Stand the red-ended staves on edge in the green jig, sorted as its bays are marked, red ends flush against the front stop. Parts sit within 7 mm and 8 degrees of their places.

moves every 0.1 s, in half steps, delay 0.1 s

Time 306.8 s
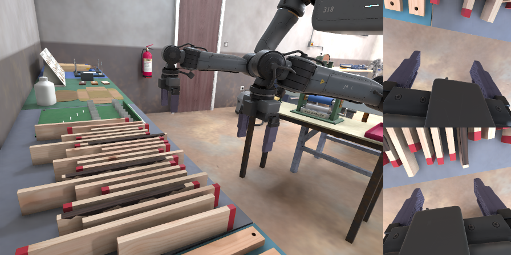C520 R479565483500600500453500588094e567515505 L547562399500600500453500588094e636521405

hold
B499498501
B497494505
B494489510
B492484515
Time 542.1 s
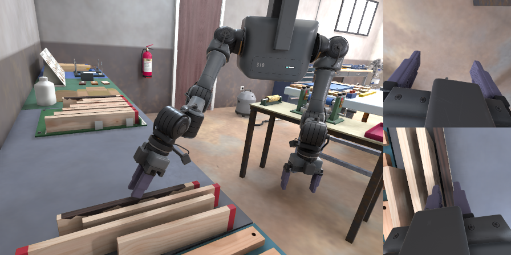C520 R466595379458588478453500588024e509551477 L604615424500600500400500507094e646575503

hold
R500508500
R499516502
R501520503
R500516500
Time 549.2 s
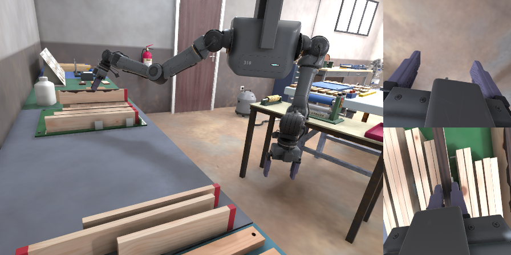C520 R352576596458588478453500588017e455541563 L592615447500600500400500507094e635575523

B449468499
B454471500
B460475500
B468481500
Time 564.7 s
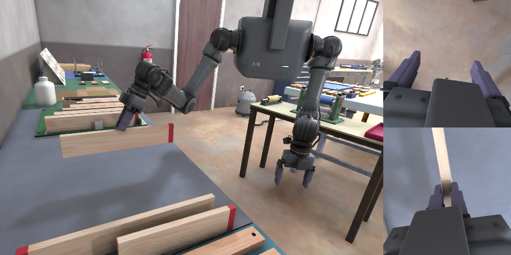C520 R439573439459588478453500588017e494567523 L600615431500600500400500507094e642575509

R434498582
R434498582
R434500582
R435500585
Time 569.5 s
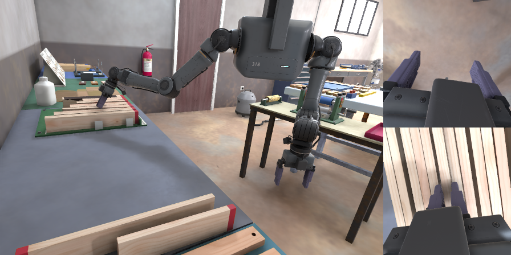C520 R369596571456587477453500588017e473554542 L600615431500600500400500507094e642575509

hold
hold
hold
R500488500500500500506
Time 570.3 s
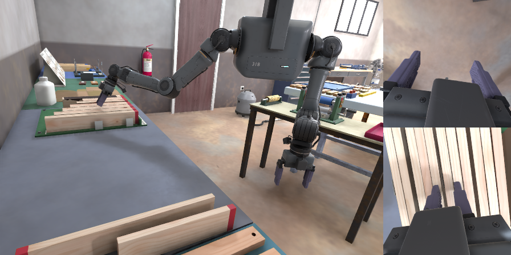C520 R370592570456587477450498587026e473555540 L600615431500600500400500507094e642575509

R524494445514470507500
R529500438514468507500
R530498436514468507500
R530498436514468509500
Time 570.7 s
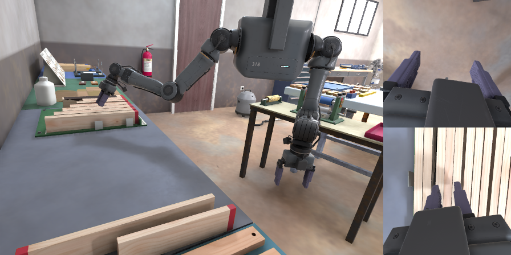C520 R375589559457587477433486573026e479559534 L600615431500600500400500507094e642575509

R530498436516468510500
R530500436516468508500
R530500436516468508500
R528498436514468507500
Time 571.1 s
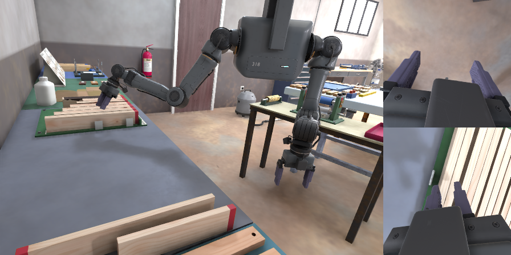C520 R382589545456587477419473553026e487564527 L600615431500600500400500507094e642575509

R530498436514468507500
R530500436516468508500
R530502434516468508500
R530500436514468507500
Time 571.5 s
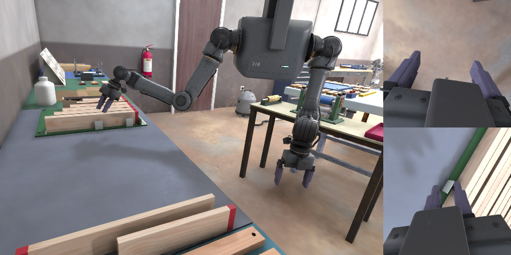C520 R388589530456587477411463528026e494567522 L600615431500600500400500507094e642575509

R530500436514468509500
R528500436516468510500
R530502436516468508500
R530502436514468507500
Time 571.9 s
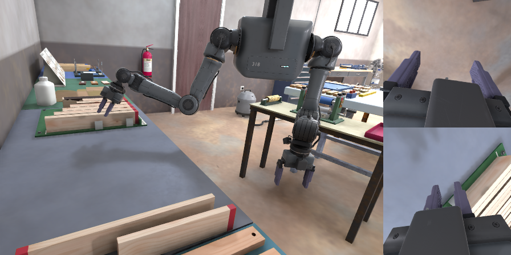C520 R395589516456587477411455501026e502570521 L600615431500600500400500507094e642575509

R530502436514468507500
R530502436516468508500
R530502436516468508500
R530500436514468507500
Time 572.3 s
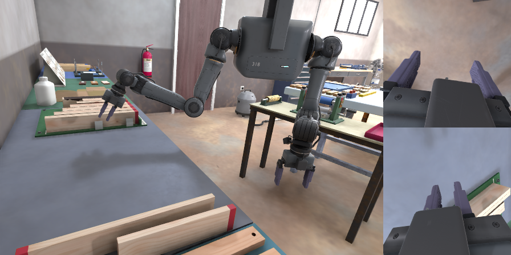C520 R401589502456587477417451473026e507573522 L600615431500600500400500507094e642575509

R530500436514468507500
R530500436514468507500
R530498436516468510500
R528498436516468510500
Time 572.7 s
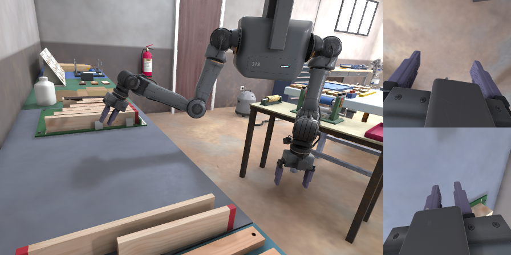C520 R408589488457587477429451449026e508574525 L600615431500600500400500507094e642575509

R530500436514468507500
R530498436514468507500
R530498436516468508500
R530500436516468508500
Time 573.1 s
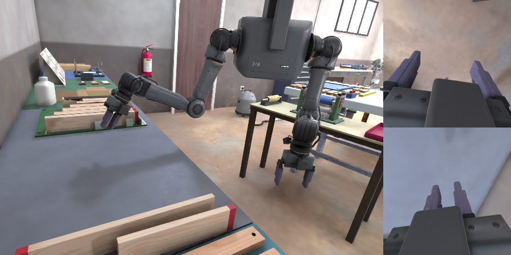C520 R415589473456587477448455428026e506574528 L600615431500600500400500507094e642575509

R528500436514468507500
R530502436515468505500
R530500436518468502500
R529502438520468497500
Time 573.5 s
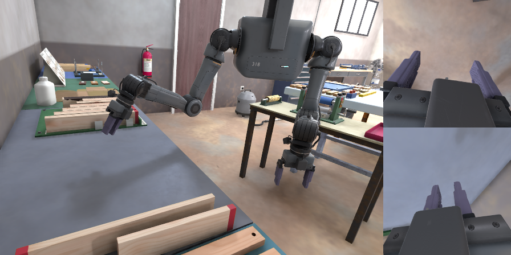C520 R421589459457587477470462412026e502572528 L600615431500600500400500507094e642575509

R526502439520470492500
R526504441519470490500
R526504446519470488500
R526504446520470486500
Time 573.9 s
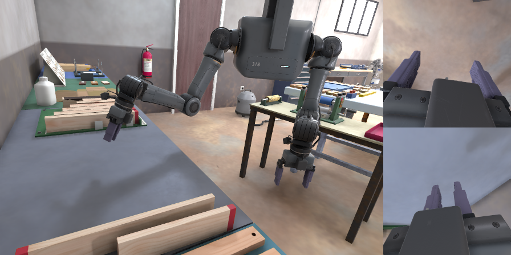C520 R427590446466592482491478403026e499568515 L600615431500600500400500507094e642575509

R526504446518472485500
R524504445516470485500
R524506445516470485500
R524506445514470486500
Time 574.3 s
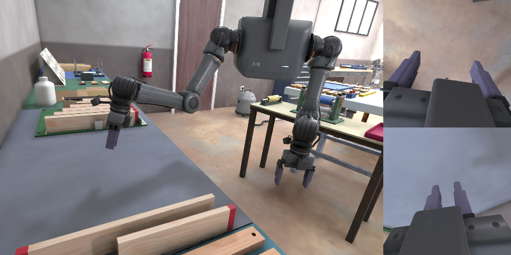C520 R433591434480597489512491401026e497560501 L600615431500600500400500507094e642575509

R525510448512470485500
R524514451512470483500
R521514454510470484500
R514510467507476488500
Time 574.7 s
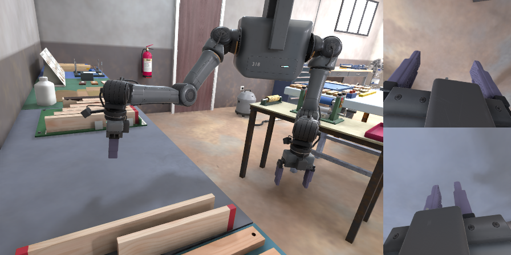C520 R438593422493600497534499406026e492549491 L600615431500600500400500507094e642575509

R509508480505482493500
R505504491501492496500
R501502496501498498500
hold
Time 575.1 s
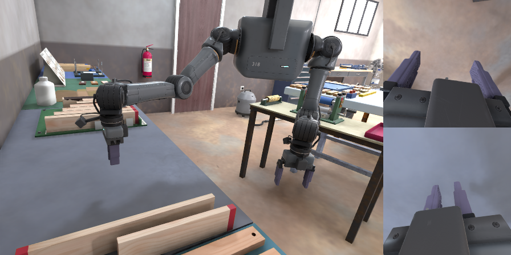C520 R441595417500600500547500412026e488542487 L600615431500600500400500507094e642575509

hold
hold
B505503500
B515509500
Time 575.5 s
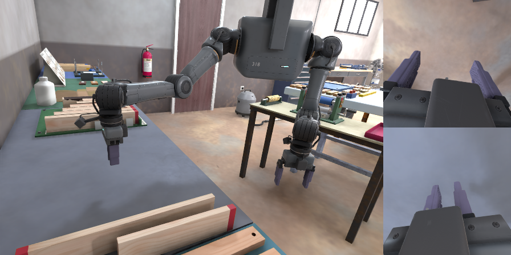C520 R440595417500600500547500412026e487541487 L600615431500600500400500507094e642575509

B527516500
B536523500
B544527500
R503500499 B549530500
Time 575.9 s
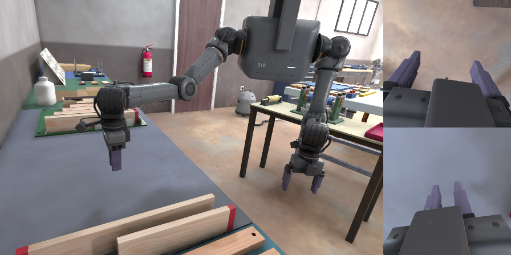C520 R446595406500600500547500412026e493541476 L605616420500600500400500507094e648575499

B552532500
B553533500
B551532500
B547529499
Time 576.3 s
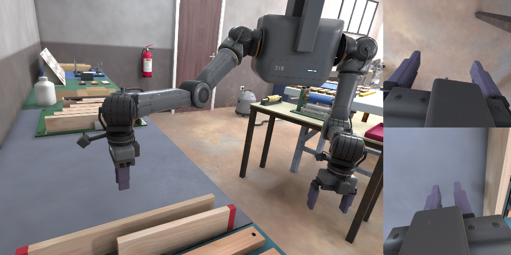C520 R458595383500600500547500412026e505541452 L618615396500600500400500507094e660575475

B541525499
B533519500
B523514500
B511507500
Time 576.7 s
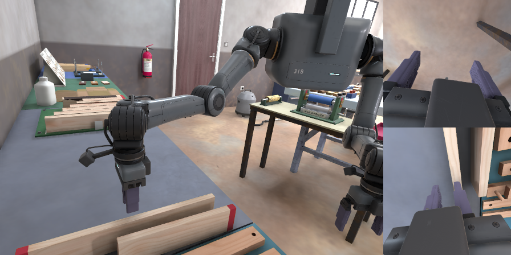C520 R468595363500600500547500412026e515541433 L628615377500600500400500508094e670575456

hold
hold
hold
hold
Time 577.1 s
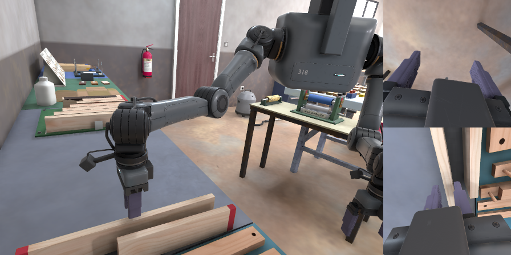C520 R470595361500600501547500412026e517541430 L629616375500600500400500508094e672575453

hold
hold
hold
R503510499
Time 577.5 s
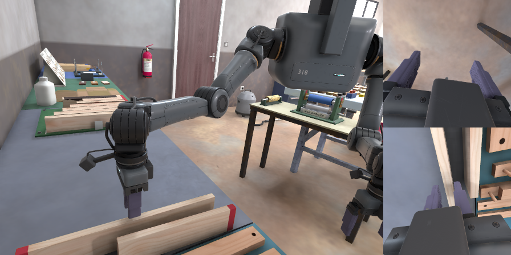C520 R470595361500600500547500412026e517541430 L629615374500600500400500507094e672575453

R504518499
R504518501
R503512499
R501506498
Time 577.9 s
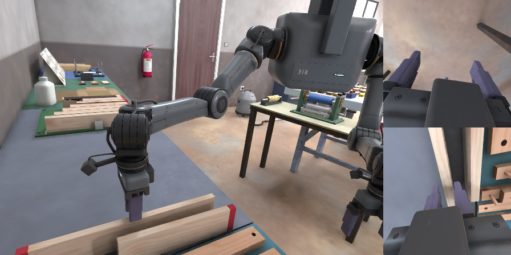C520 R470598361500600500547500412026e517542431 L629615374500600500400500507094e672575453

hold
hold
R500502500
R500506500
R500510500
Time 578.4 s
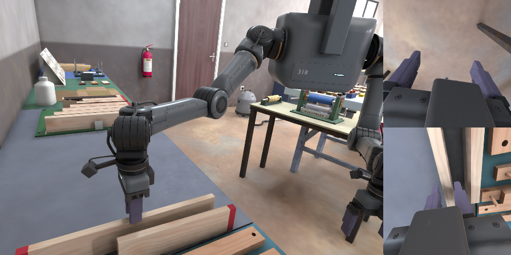C520 R470599361500600500547500412026e517542431 L629615374500600500400500508094e672575453

R500512500
R500510500
hold
hold
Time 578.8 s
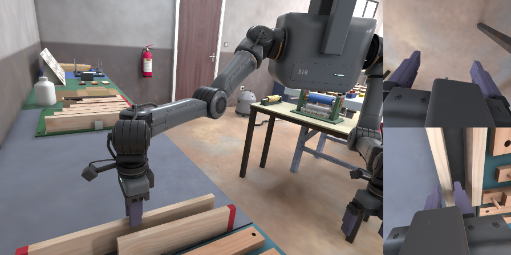C520 R470601361500600500547500412026e516542432 L629615374500600500400500508094e672575453

hold
R500500500500500500474
hold
hold
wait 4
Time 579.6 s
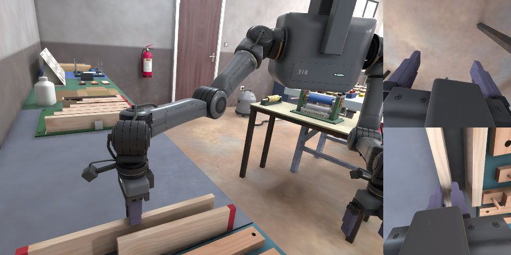C520 R470601361500600500547500412018e516542432 L629615374500600500400500508094e672575453

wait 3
R491484497
R481466493
R469438497
R463418508
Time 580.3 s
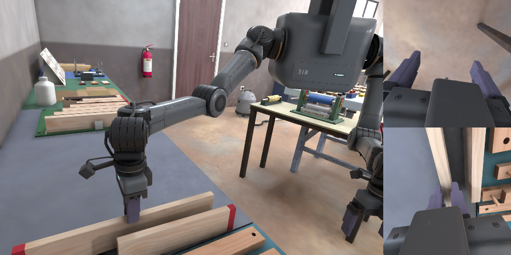C520 R469598360500600500547500412017e515540431 L629615374500600500400500507094e672575453

R458410523500506500500
R454416534500514500500
R450438539500524500500
R449464541500532500500
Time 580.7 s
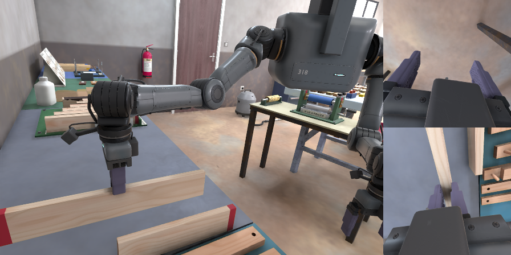C520 R460579364500600500542500409017e512534428 L629615374500600500400500508094e672575453

R450484544500536500500
R454494545501538503500
R456500546501538503500
R458500546500536500500
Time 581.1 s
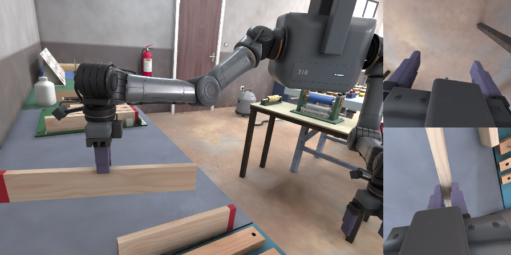C520 R449575374500600500516500401017e509534432 L629615374500600500400500508094e672575453

R458500546500536500500
R458498546500536500500
R460498547500536500500
R461498550500538500500
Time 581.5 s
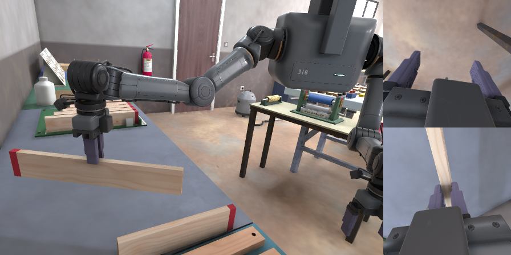C520 R439575384500600500488500401017e505535437 L629615374500600500400500508094e672575453

R461498548499538502500
R463500548499536502500
R463498548500536500500
R463498550502536501500
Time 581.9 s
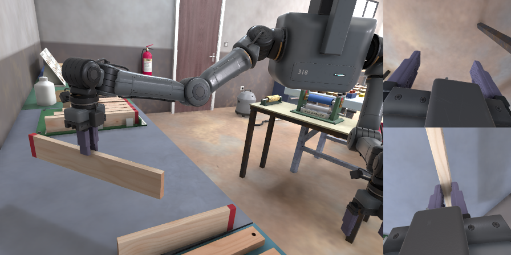C520 R431575395500600500460499408017e502537442 L629615374500600500400500507094e672575453

R461498550502536501500
R461500548500536500500
R463498550500538500500
R465498551500538500500
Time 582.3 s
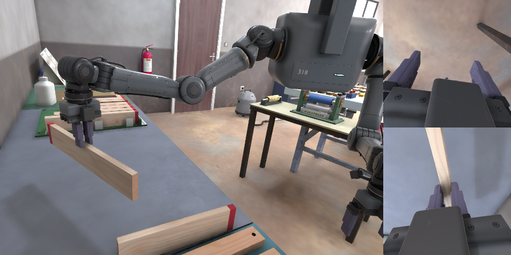C520 R423575406500600500436500423017e498536448 L629615374500600500400500508094e672575453

R467498550500536500500
R469498550500536500500
R470498553500536500500
R471500556502536501500
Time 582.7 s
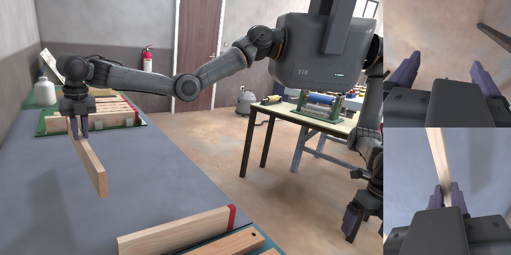C520 R415575417500600500417500445017e494535454 L629615374500600500400500508094e672575453

R474498554501536503500
R474498554499538502500
R477498558500538500500
R481498559500536500500
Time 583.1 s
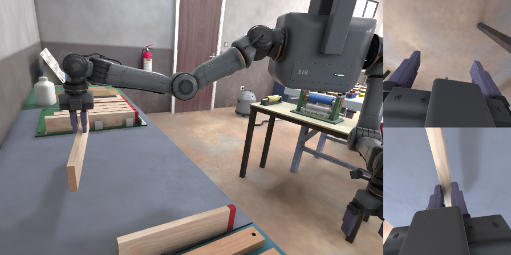C520 R409575429500600500404500471017e492535460 L629615374500600500400500508094e672575453

R483498560500536500500
R483500560500536500500
R483498560502536501500
R483498560502538501500
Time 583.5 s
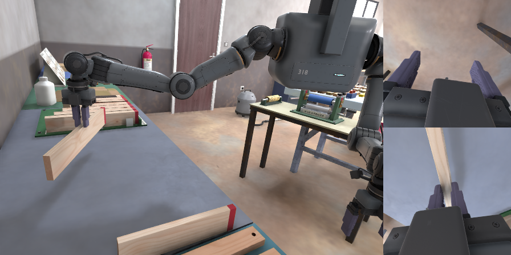C520 R405575443500600500400500499017e491536466 L629615374500600500400500507094e672575453

R483498560500538500500
R484498562500536500500
R485498560500536500500
R483500560500536500500
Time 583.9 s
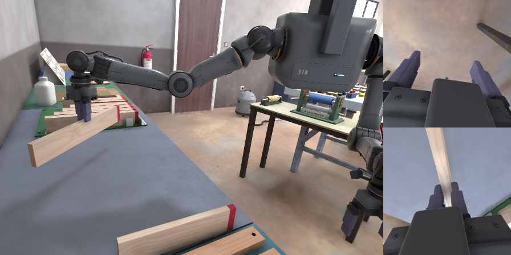C520 R401574456500600500404500528017e489536472 L629615374500600500400500508094e672575453

R483498560500536500500
R483498560502536501500
R483498560502538501500
R483498560500538500500
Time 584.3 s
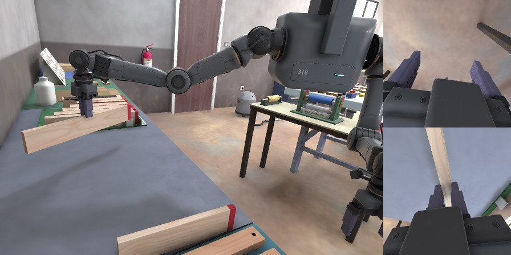C520 R398574470500600500416500554017e487533478 L629615374500600500400500508094e672575453

R481500559500536500500
R481502559500536500500
R484506556500536500500
R487508548502534501500
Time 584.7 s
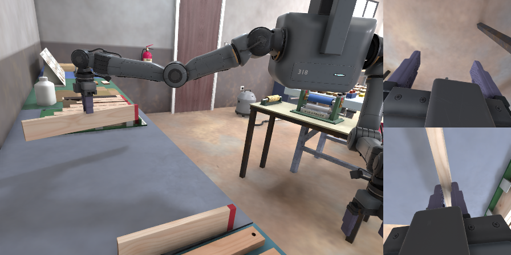C520 R394575483500600500434500576017e484528483 L629615374500600500400500508094e672575453

R493506536502528501500
R499504525500518500500
R502502513500508500500
hold
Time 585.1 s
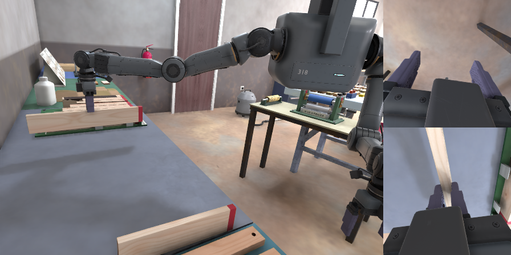C520 R392577491500600500452500588017e483524487 L629615374500600500400500507094e672575453

hold
R499498497500500500500
R500498500
R500498500 B497498500
B488493500
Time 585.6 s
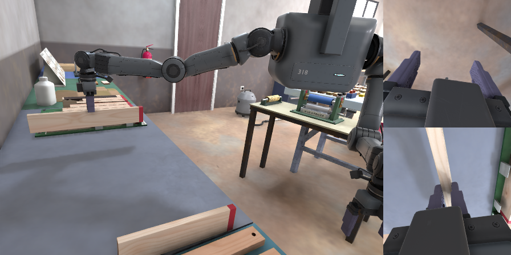C520 R392577492500600500453500588017e483524487 L629615374500600500400500507094e672575453

B476485500
B465478500
B456473500
B451470500
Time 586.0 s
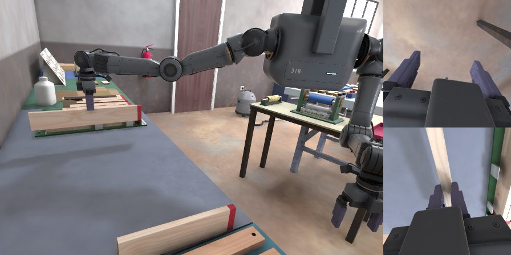C520 R388577501500600500453500588017e478524496 L624615384500600500400500507094e666575463

B450469500
B452471500
B458475500
B467480500
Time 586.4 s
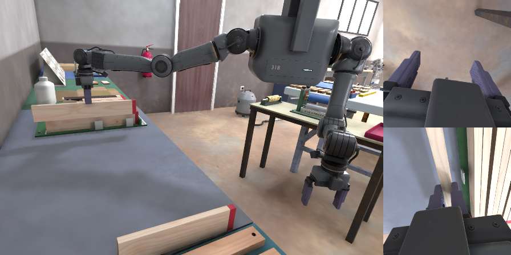C520 R375577524500600500453500588017e466524519 L612616407500600500400500508094e655575485

B477486500
B490493500
hold
hold
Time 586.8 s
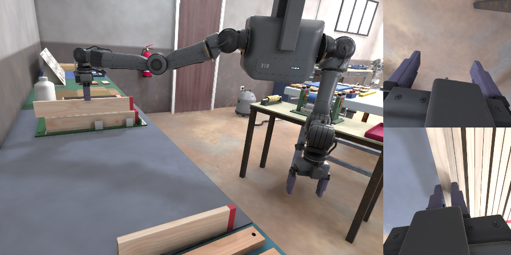C520 R370576536500600500453500588017e460524530 L606616419500600500400500508094e649575496

hold
hold
hold
hold
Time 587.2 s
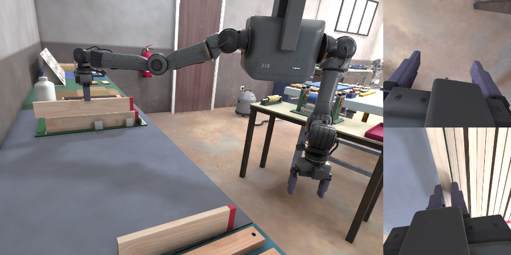C520 R370577535500600500453500588017e460524530 L607615417500600500400500508094e649575496

hold
hold
R500504500
R502508501
